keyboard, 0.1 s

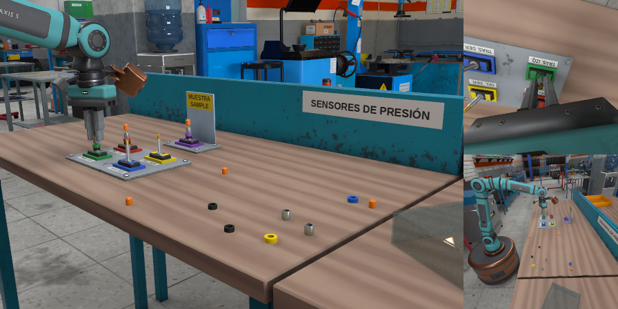R -335 235 1130, 0 100 0, -93 0 37, 14. Camera 296, -1 25 97, 100 2 0

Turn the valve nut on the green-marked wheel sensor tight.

> e12 x14
